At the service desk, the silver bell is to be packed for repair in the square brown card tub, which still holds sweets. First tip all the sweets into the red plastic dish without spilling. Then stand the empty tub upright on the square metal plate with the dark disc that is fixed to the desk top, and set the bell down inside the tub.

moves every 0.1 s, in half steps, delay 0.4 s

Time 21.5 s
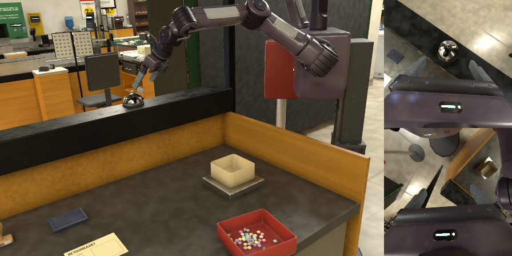C520 R564519619501600500483500402110e614487682 L445571566444579524539500592109e554516576

hold
L497508504500500498500
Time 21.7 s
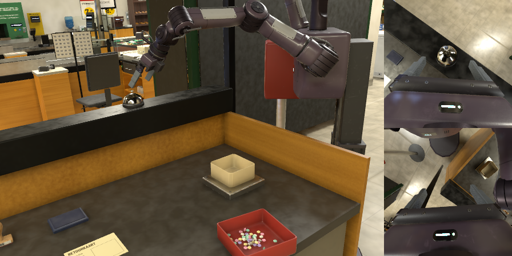C520 R565519619501600500483500402110e614486682 L443571567443579524538500592109e553517576

L491522505499500496500
L483542506499500496500
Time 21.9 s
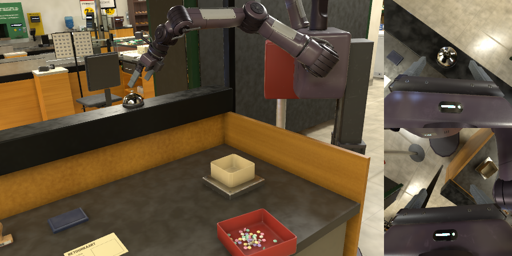C520 R565519619500600500483500402110e614486682 L443571567443579523538500592109e553517576

L477558509499500496500e464556479
L476562511499500496500
L480556511498500498500
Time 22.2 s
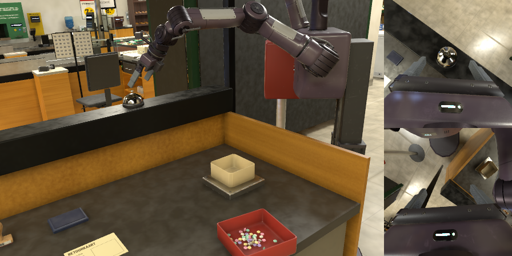C520 R565519619500600500483500402110e614487682 L442572567444580523538500592109e552519574

L487542510
L493530507e483538488
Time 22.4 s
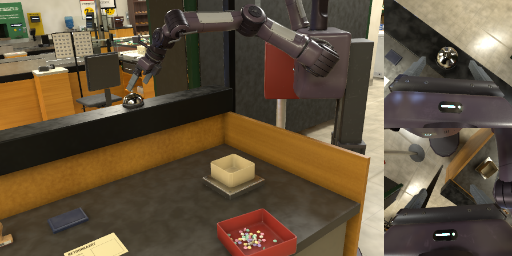C520 R565519619500600500483500402110e614487682 L439578568445581523538500593109e548524573

L499516506
L501510504
